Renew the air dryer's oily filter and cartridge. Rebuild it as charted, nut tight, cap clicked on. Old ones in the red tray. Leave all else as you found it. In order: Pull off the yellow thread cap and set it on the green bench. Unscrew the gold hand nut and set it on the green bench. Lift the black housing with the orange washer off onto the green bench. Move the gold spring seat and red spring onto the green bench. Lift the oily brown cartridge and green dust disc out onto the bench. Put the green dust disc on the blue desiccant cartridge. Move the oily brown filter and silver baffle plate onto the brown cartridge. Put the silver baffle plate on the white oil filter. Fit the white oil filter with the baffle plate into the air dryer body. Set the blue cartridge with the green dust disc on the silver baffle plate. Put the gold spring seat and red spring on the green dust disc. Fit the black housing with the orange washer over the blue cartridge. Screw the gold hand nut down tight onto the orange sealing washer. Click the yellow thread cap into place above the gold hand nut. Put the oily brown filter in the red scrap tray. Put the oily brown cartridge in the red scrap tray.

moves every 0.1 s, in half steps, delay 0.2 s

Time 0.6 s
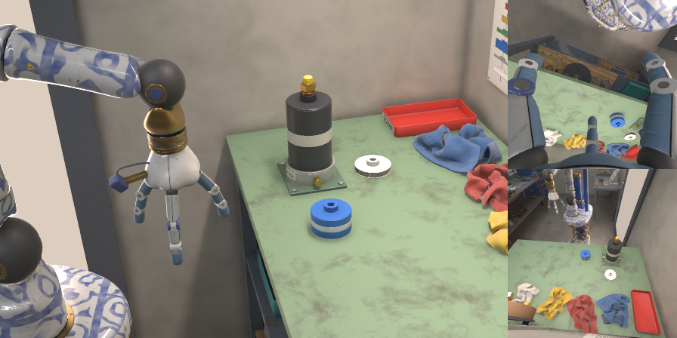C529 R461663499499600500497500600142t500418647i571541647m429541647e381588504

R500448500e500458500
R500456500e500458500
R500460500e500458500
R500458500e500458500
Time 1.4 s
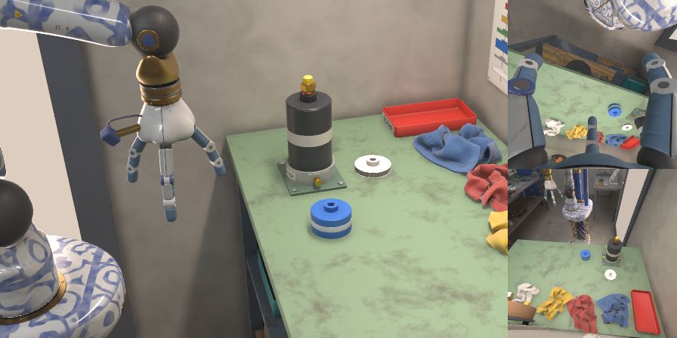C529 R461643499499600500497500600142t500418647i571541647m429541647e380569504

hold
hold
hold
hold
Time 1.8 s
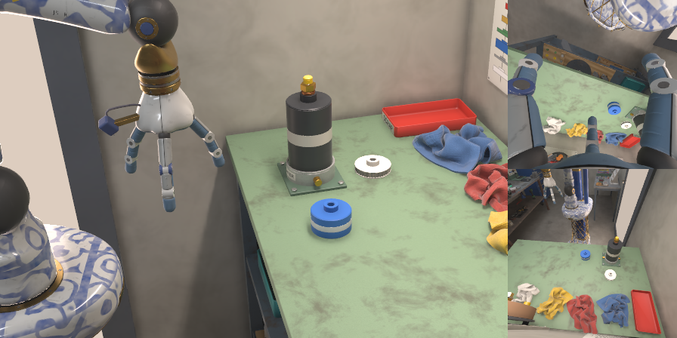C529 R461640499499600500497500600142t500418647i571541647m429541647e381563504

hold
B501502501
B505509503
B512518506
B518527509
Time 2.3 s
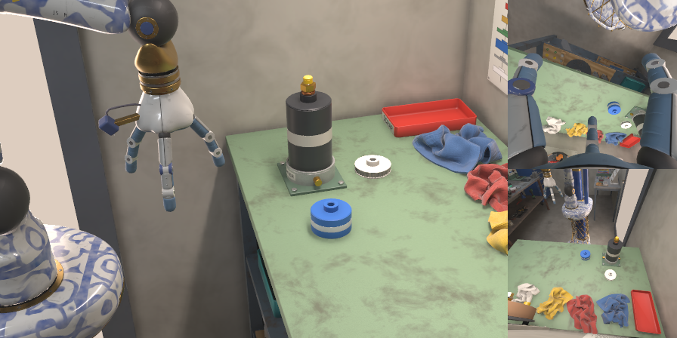C529 R461639499499600500497500600142t500418647i571541647m429541647e381563504

B523535511
B526543514
B530549516
B533553517
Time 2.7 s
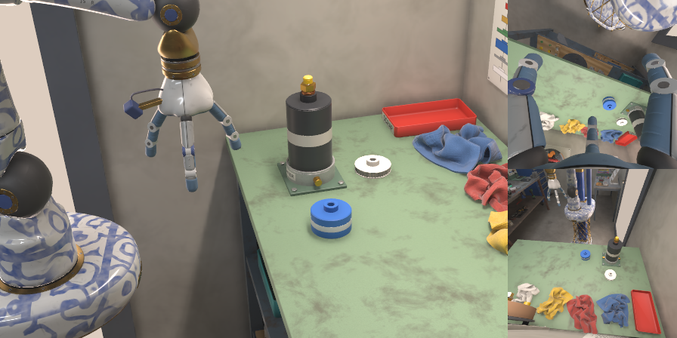C529 R469639515499600500494500600142t500418647i571541647m429541647e388563515

B535556518
B535557519
B534556519
B533553518
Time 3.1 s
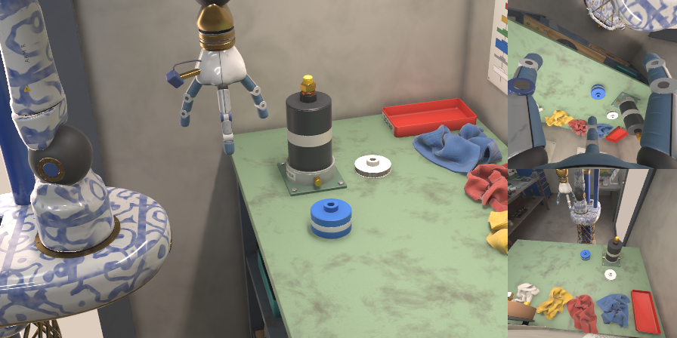C529 R482639544499600500489500599142t500418647i571541647m429541647e400563539

B531549516
B528544514
B523538512
B518529510
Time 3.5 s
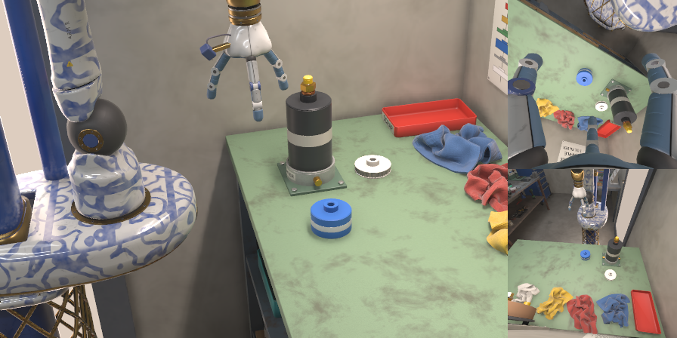C529 R492640573499600500483500599142t500418647i571541647m429541647e411563564

B513520507
B507511503
hold
hold
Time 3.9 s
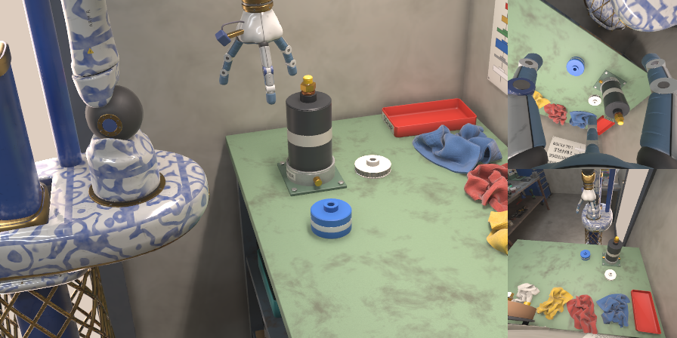C529 R497639588499600500481500598142t500418647i571541647m429541647e417563579

hold
hold
hold
hold
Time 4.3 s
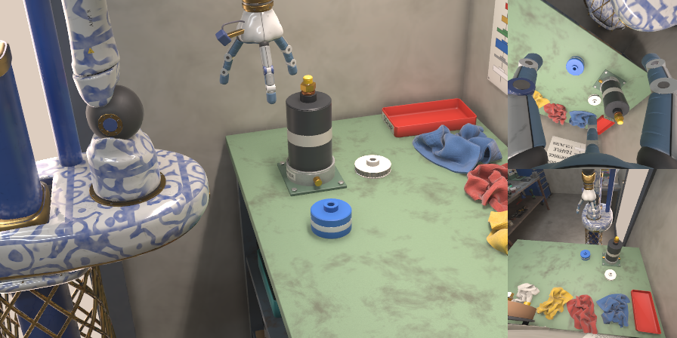C529 R497639588499600500481500598142t500418647i571541647m429541647e418563580

R507502515500494500500t500503500i498499500m502499500
R514508535500486500500t500508500i493496500m507496500
R527514561500482500500t500512500i490494500m510494500
R536518580500480500500t500511500i491495500m509495500
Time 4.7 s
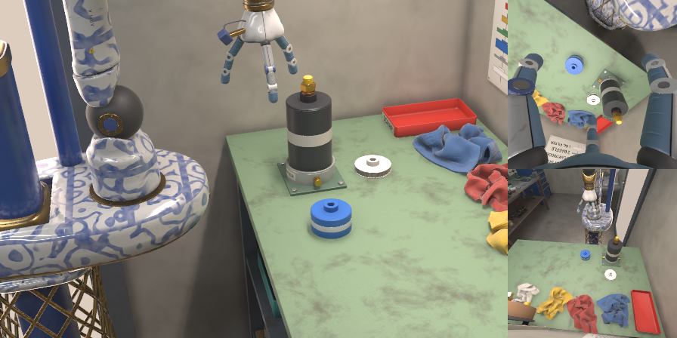C529 R498640590499600500478500598142t500420647i570540647m430540647e418563580

R542520589501478498500t500508500i491495500m509495500
R542520592501478498500t500506500i491495500m509495500
R540520592503474500500t500505500i491495500m509495500
R541520591503470500500t500505500i491495500m509495500
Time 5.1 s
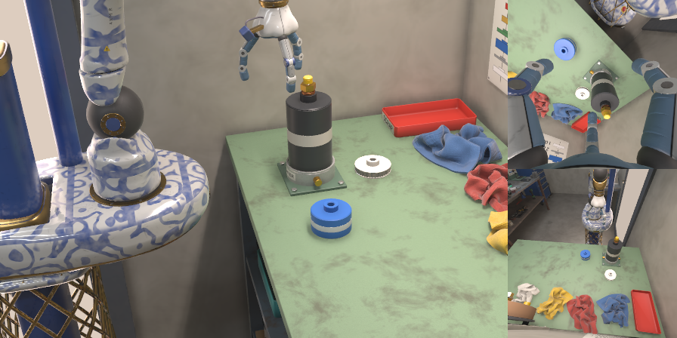C529 R506644607499600499463501593118t500433647i558533647m442533647e429563582

R541520591501468498500t500506500i491495500m509495500
R540520592501470498500t500507500i491495500m509495500
R540520592501472498500t500508500i490494500m510494500
R537518588502474497500t500508500i490494500m510494500
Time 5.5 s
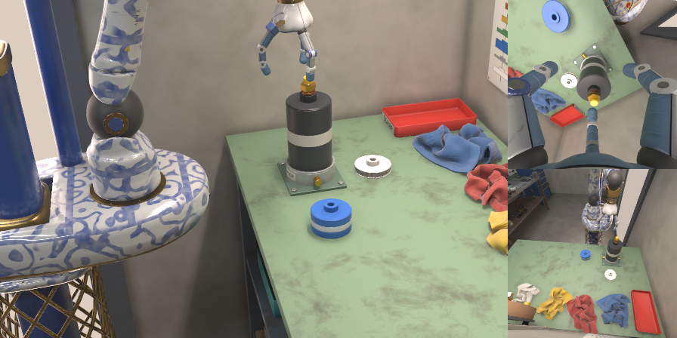C529 R513648625499600499446500584100t500439647i549528647m451528647e445566586

R530516568502478497500t500508500i490494500m510494500
R519512543503482500500t500508500i490494500m510494500
R509506521503490500500t500509500i489494500m511494500
R503502507501496498500t500512500i489494500m511494500
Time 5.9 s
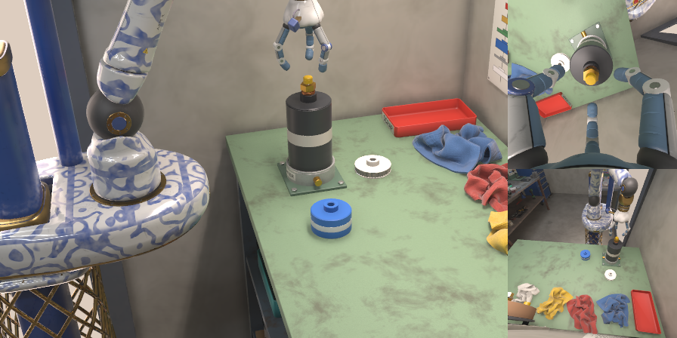C529 R522652644500600499429500571073t500449647i536521647m464521647e459572593

Rt500512499i495497499m505497499
Rt500513499i495497499m505497499
Rt500509500i499499500m501499500
Rt500506498i489494496m511494496
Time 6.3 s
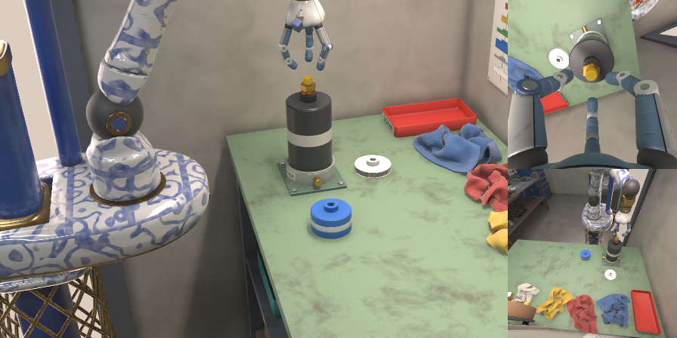C529 R522653646500600500427500569049t500463647i526515647m474515647e461573594

Rt500500501i499500500m501500500
Rt500504500i500500501m500500501
R501514498t500512497i488493495m512493495
R504536498t500501500i502501501m498501501
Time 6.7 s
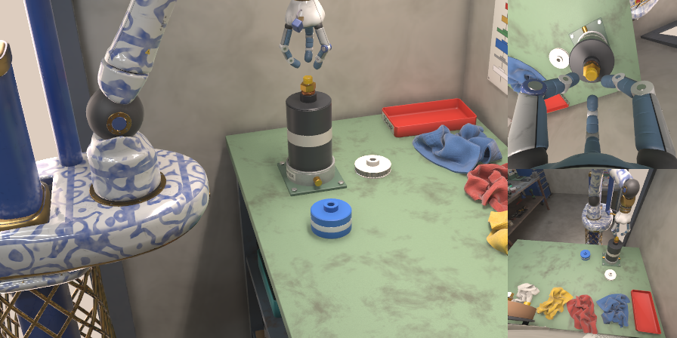C529 R522653646500600500427500569035t500470646i520512645m480512645e461573594

R504544498t500500501
R501540498i504502503m496502503
R500528500t500506501i496497501m504497501
R500514500t500512500i490494500m510494500
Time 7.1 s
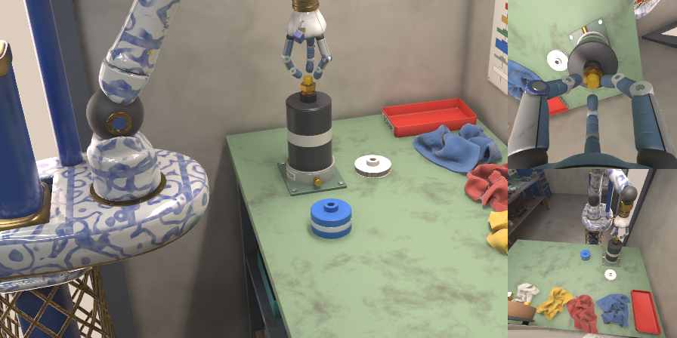C529 R523660645500600500427500569034t500473646i521512646m479512646e463574595

R500504500t500513500i490494500m510494500
Rt500505498i494497497m506497497
Rt500510494i484491490m516491490
Rt500520487i473485479m527485479
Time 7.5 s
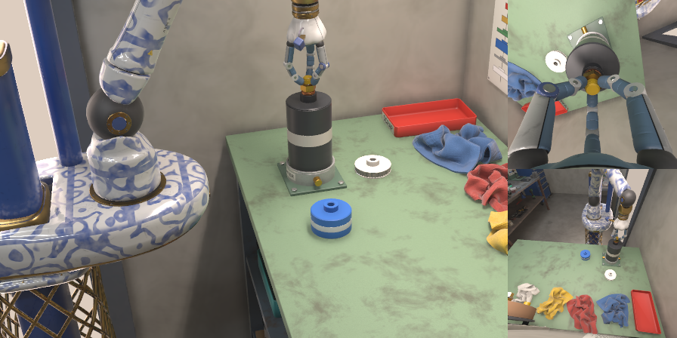C529 R523663645500600500427500569018t500483648i515509648m485508648e464575595

Rt500524485i469482475m531482475
R500494500i469483476
R500490500m529483477
R500486500
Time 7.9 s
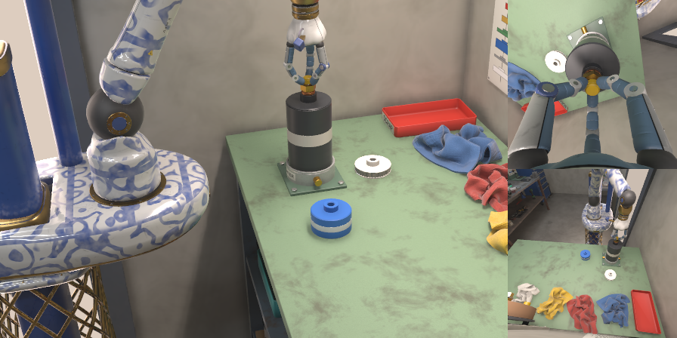C529 R523663645500600500427500569015t500484645i514507646m487508645e464575595

R500482500i469484476
R498490499
R500498500
hold
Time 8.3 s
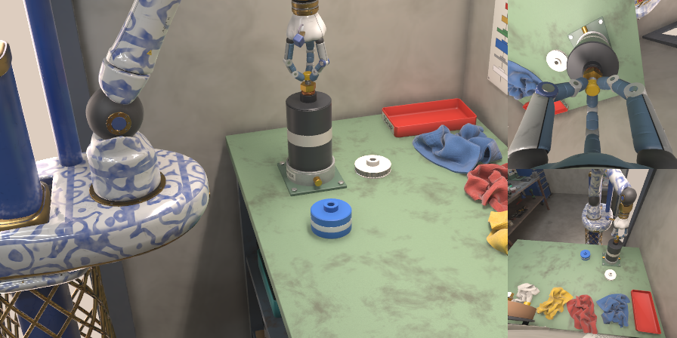C529 R523661645500600500427500569015t500485645i513508645m487507645e463574595

hold
R498480499
R496462499t500518490i475484482m526486482
R478466499t500515492i478486485m523488485
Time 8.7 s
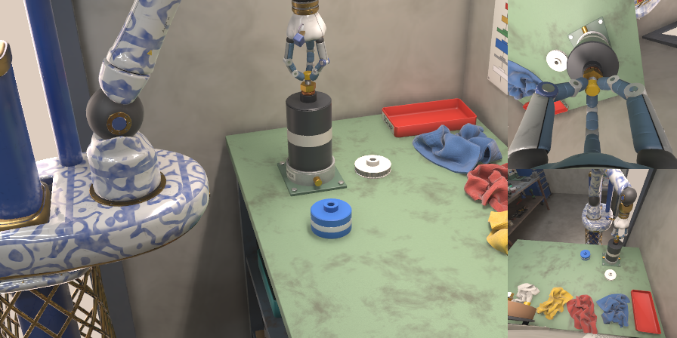C529 R523661645500600500427500569015t500485645i513508645m487507645e463574595

R456484500t500513493i480488487m520489487
R432514505t500512493i481489488m519490488
R420542512t500512494i483490489m517491489
R423564518t500511494i484491490m516492490
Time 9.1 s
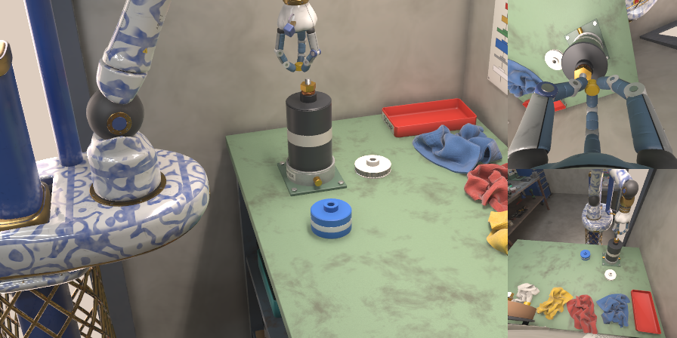C529 R518655645500600500427500569015t500484645i514508646m487507645e458571593

R433576521t500511495i484492491m516492491
R444584524i485492491m515493491
R453588525i485492492m515493492
R460592525t500510495
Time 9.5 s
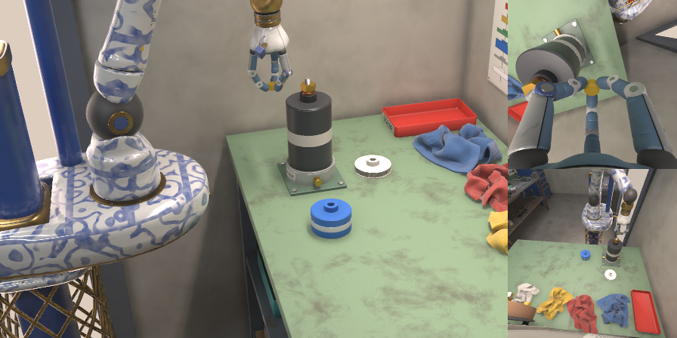C529 R502668649500600500427500569016t500483645i514507645m486507645e452569594

R465594524
R471596523i486492492
R475598524m514493492
R480598525
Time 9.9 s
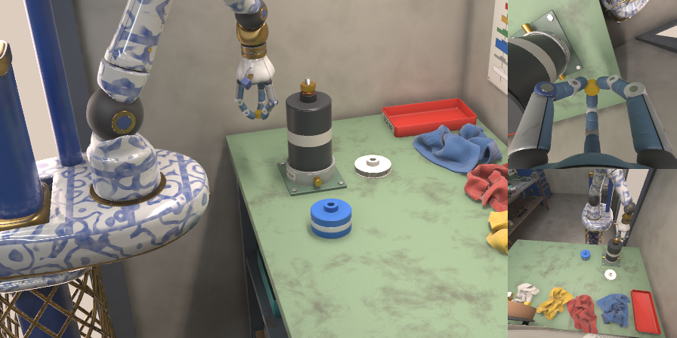C529 R492690655500600500427500569016t500483645i514508646m486507645e458573601

R483598524
R488592521
R491584516
R496566509
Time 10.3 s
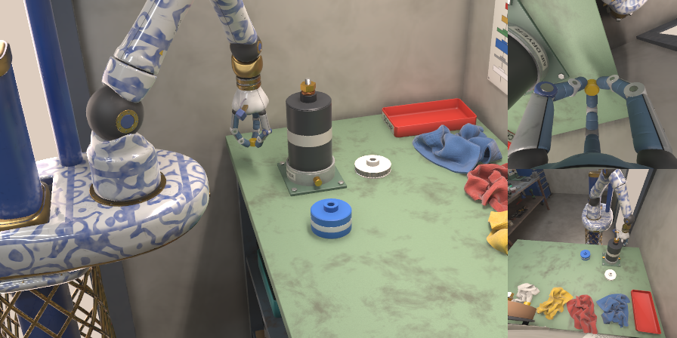C529 R488709659500600499427500569016t500483645i514507646m486507645e467583613

R499548502t500507497i489494495m511495495
R501526498t500502499i496498498m504498498
R500510500t500499500i501500500m499500500
R500502500t500499500i501501500m499501500
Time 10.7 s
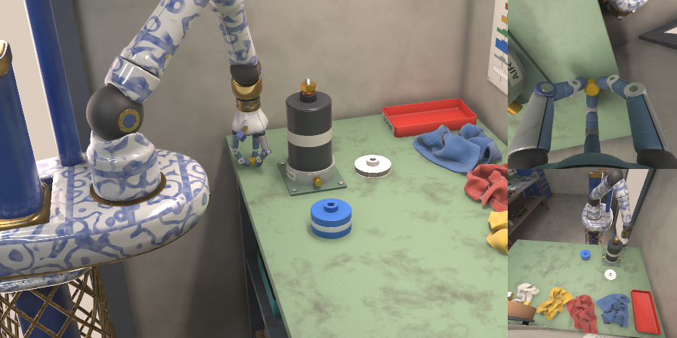C529 R486725661500600500427500569016t500483645i514508646m486507646e471592622

Rt500498500i501501500m499501500
Rt500498500i502501500m499501500
Rt500494500i507504500m494504500
Rt500493500i509505500m493505500
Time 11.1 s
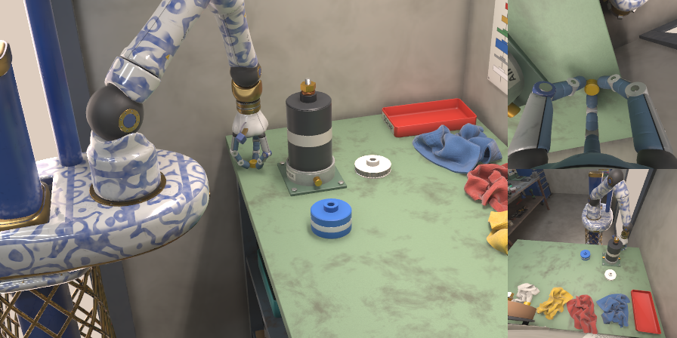C529 R487726662500600500427500569020t500481646i515508646m484508646e471593623

Rt500495501i507504501
Rt500497501
R501494498500502500500
R502466497500510500500
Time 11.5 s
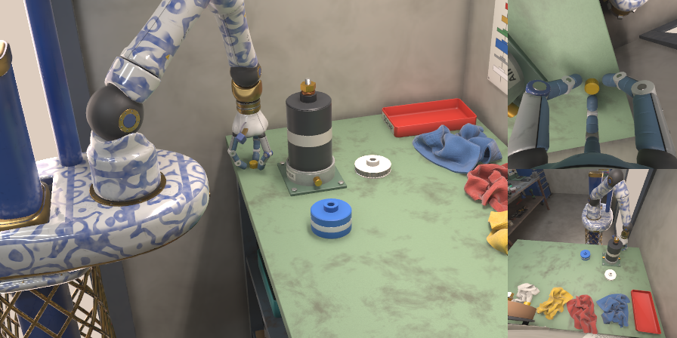C529 R487726662500600500427500569035t500474646i522512646m478513646e471593623

R506434492500518500500t500497500i503502500m497502500
R515412486502528501500t500496500i504503500m496502501
R523402482502534501500t500496500i503502500
R527398483499534502500
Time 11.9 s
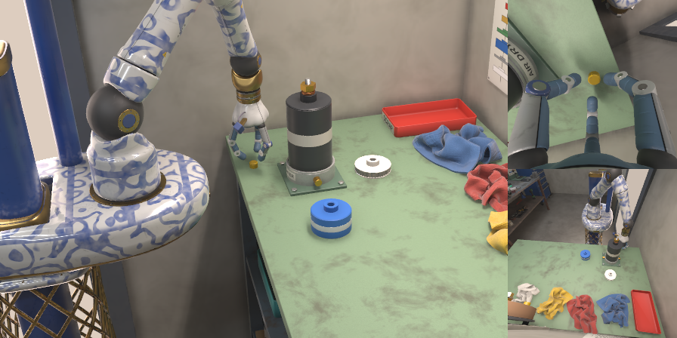C529 R488716660501600500434500575040t500472647i525514647m476514646e469588619

R528398485499532502500m499501500
R530398489499530502500
R532398493500530500500
R536398494500528500500
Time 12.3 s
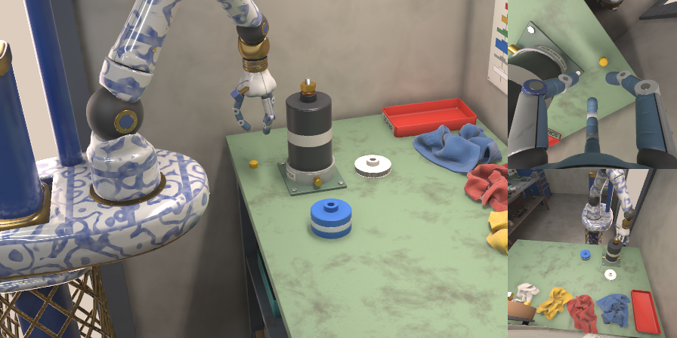C529 R493694657500600501455500589045t500469647i527515647m473515647e462577607

R542400493499528502500
R551406487499528502500
R558412480500530500500
R567424472500532500500
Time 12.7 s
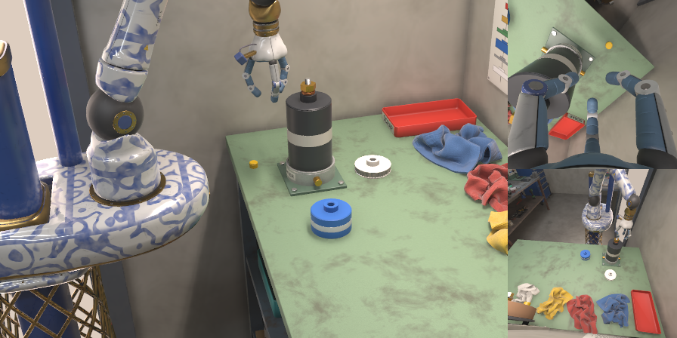C529 R502673656500600500475500597046t500469647i527515647m473516647e455572601

R573438466500532500500
R571464462499534502500
R559490466500532500500
R536516477498522499500
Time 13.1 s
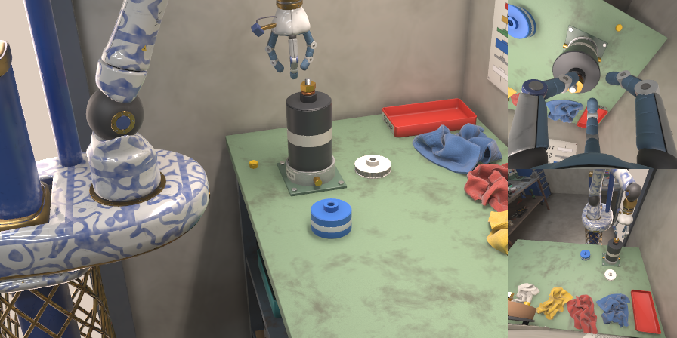C529 R516657649500600501498499600046t500469647i527515647m473516647e456572598

R514534490498512499500
R504544498500506500500
R500544500t500503500i497498500m503498500
R500530500t500508500i492496500m508496500
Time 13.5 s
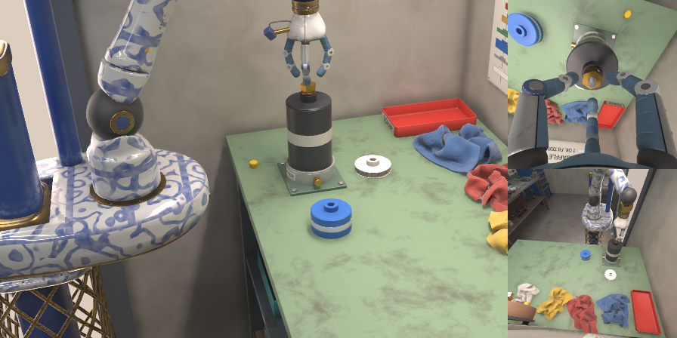C529 R523662645500600500513500599046t500469647i527515647m473516647e461574598

R499514502t500512500i489494500m511494500
Rt500503499i496498498m504498498
R500500500t500508496i488493494m511493494
Rt500516492i479488488m519488488
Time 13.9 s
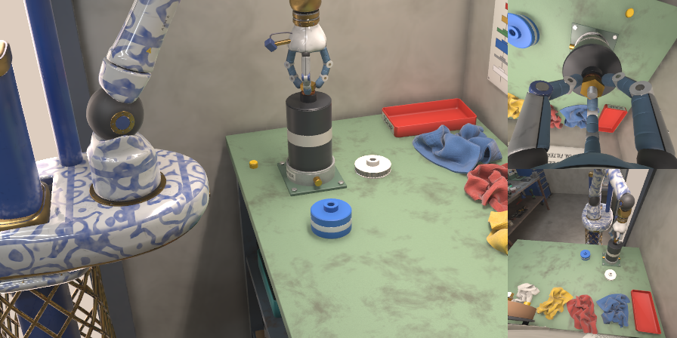C529 R523667645500600500514500599031t500476647i521512647m480512647e462575599

Rt500521490i474485484m524486485
Ri475486485m523487487
hold
R500496500
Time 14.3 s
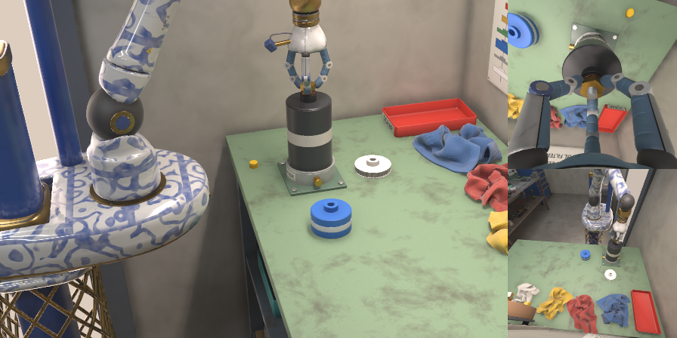C529 R523668645500600500513500599028t500478646i519511646m482511645e462575599

R501494498m522487487
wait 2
R500494500498460499500e497498500
R500494500498420499500
R501496498501404498500i477484486
R501496498501404498500
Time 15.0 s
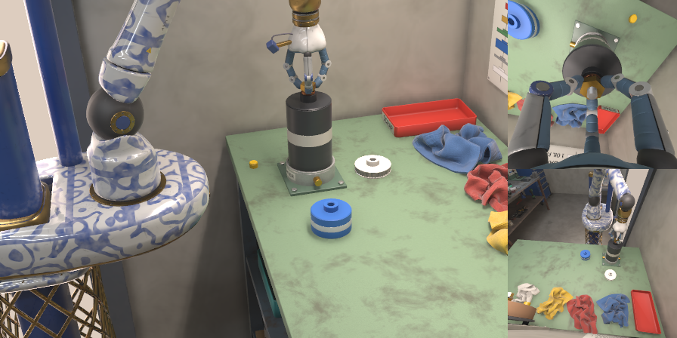C529 R522668645500600499493501600027t500478645i518512646m481510645e462575599

R501494498500404500500
R503496500498402499500
R503496500498402499500
R501496498500404500500i478483485m524488487
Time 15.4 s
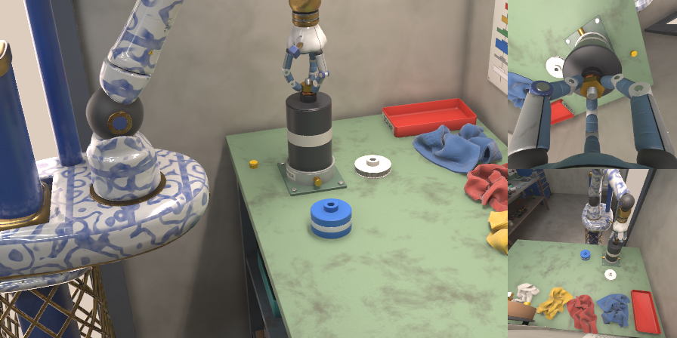C529 R522668645500600500436500577027t500478645i518512646m481510645e464575596

R501496498500404500500
R501496498501404498500
R503496500501404498500
R503496500498406499500t500514493i483487489m519491490
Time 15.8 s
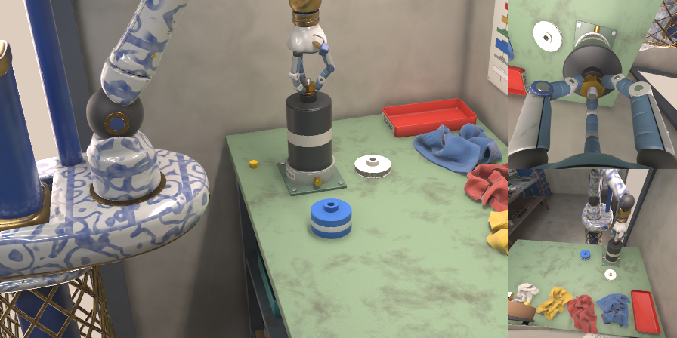C529 R522668645500600500400500505027t500478645i518512646m481510646e467576593

R503496500498420499500t500505498i494495497m507497497
R501496498500436500500t500499500i501500500m499500500
R500500500500444500500t500498500i501500500m499500500e528514468
R500500500500458500500t500498500i502500500m499501500e540524455
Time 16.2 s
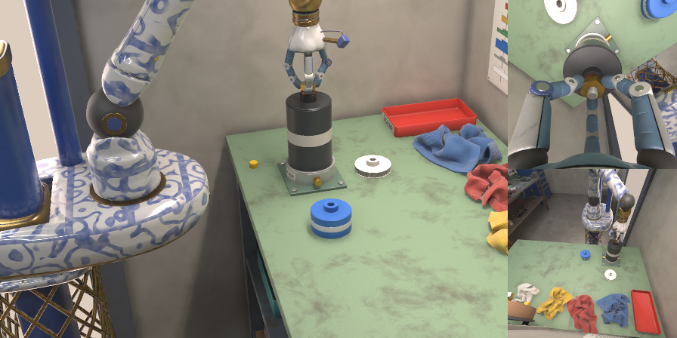C529 R523667645500600500414500449028t500478645i518513646m481511646e469577590

R501498498500480500500t500497500i502501500
Rt500494500i506503500m495504500
Rt500494501m495504500
Ri505502500
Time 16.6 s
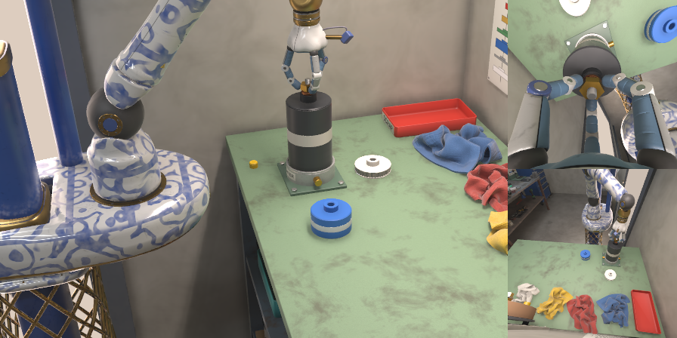C529 R523667645500600500433499426034t500475646i521513646m478512646e475580584

hold
Rt500499500
R500502500t500499500
R500502500
hold
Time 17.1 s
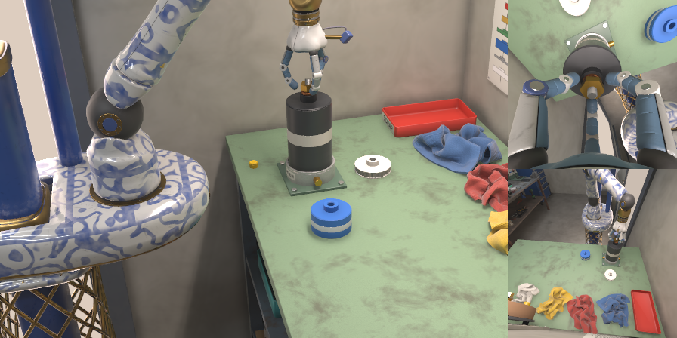C529 R523667645500600499433499426045t500470646i526516646m473515646e475580584

hold
R498500499503546500500
R500500500503592500500
R500498500500608500500
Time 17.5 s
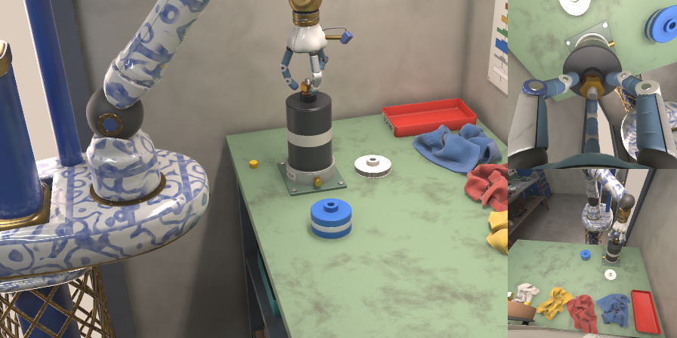C529 R523667645500600500430500429046t500469646i526516646m473515646e475580584

R500498500499610502500
R500498500500612500500
R500500500500610500500
R500500500502610501500
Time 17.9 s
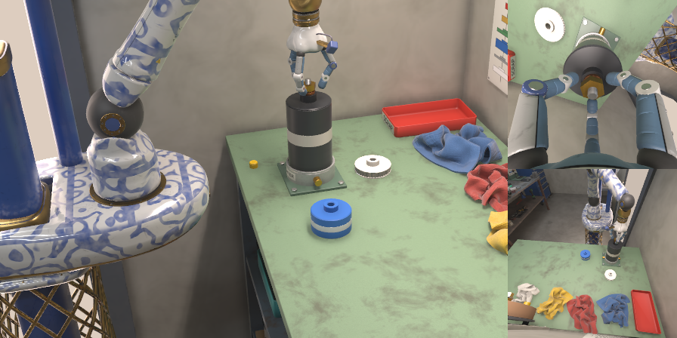C529 R523667645500600500400500502046t500469646i526516646m473515646e471578588

R500500500502610501500
R498500499500610500500
R500498500500610500500
R500498500502610501500
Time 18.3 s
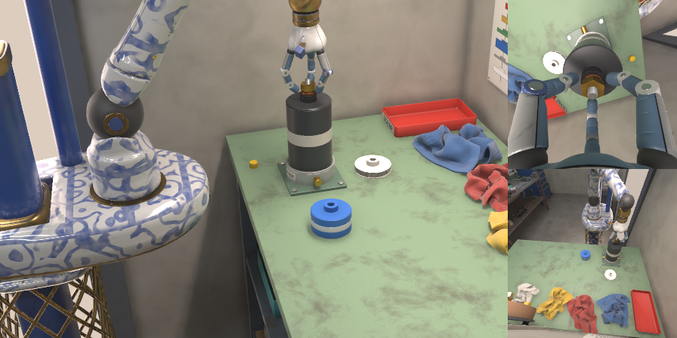C529 R523668645500600501427500568046t500469646i526516646m473515646e468576592

R500500500502610501500
R500500500499610502500
R500500500499610502500
R500500500502610501500
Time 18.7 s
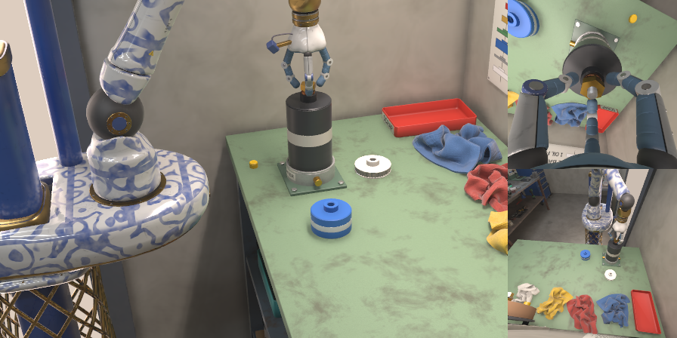C529 R523667645500600500511500599046t500469646i526516646m473515646e465575596

R500498500500610500500
R500498500500610500500
R500500500500612500500
R500500497500612500500
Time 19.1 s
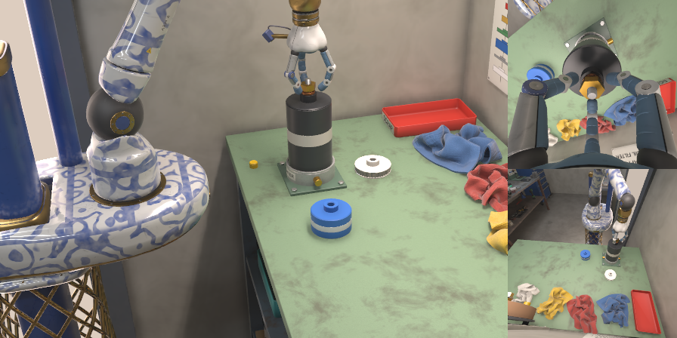C529 R523667645500600500581500559046t500469646i526516646m473515646e462575599

R500500500502610501500
R500500500502610501500
R500500500500610500500
R500500500500610500500
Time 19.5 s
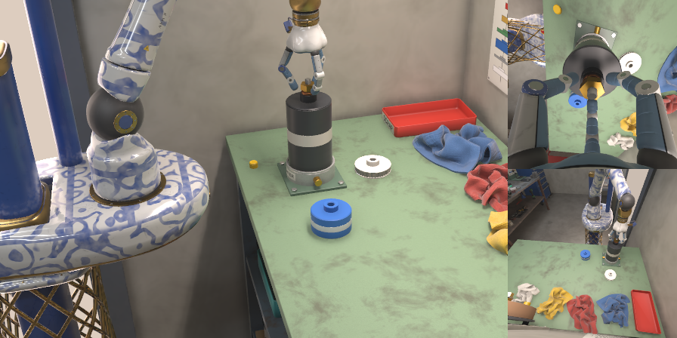C529 R523667645499600500598500480046t500469646i526516646m473515646e460575602

R500500500500610500500
R500500500500610500500
R498498499500610500500
R498498499500610500500
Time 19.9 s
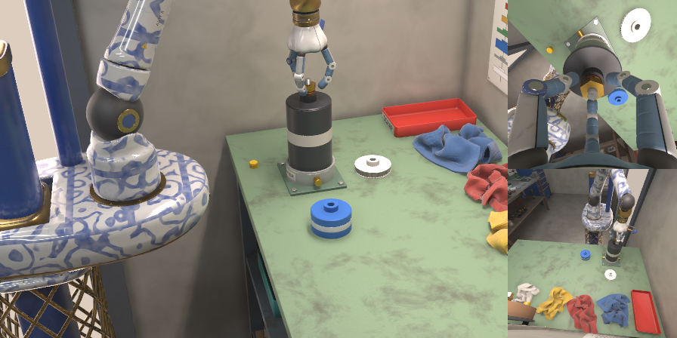C529 R523668645500600500560500420046t500469646i526516646m473515646e458575605

R500500500500610500500
R500500500500610500500
R500500500500604500500t500502500i498498500m502499500
R500498500500570500500t500508500i494496500m507496500
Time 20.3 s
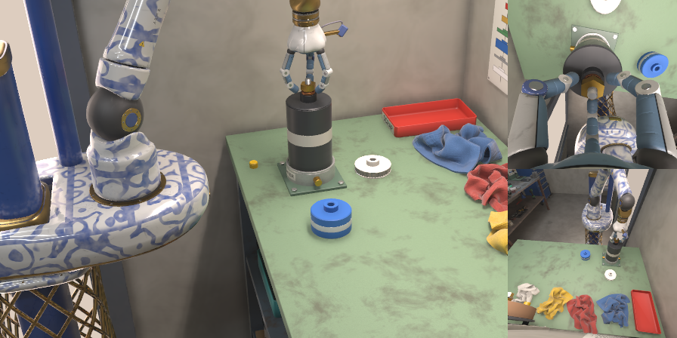C529 R522667645500600500481500402046t500469646i526516646m473515646e456575609

R500498500500532500500t500512500i490494500m510494500
R500500500500512500500i491495500m510495500
Rt500504499i494497498m506497498
Rt500508496i488493494m511494494
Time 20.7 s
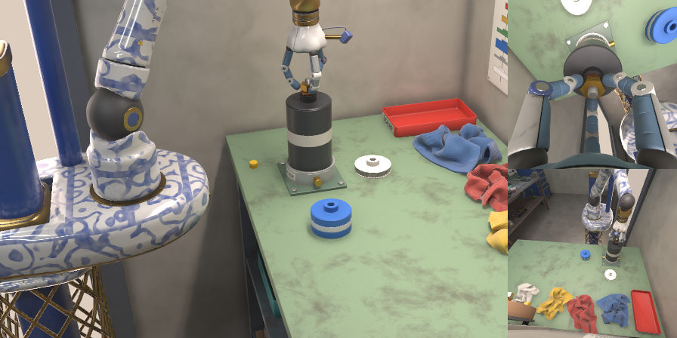C529 R523667645500600500433500426030t500478647i520512647m479512647e455575611

Rt500514492i481489489m518490489
R500500500500492500500t500515493i481489489m518489490
R500498500500456500500t500514493
R500498500500416500500t500509496i488492494m511494494
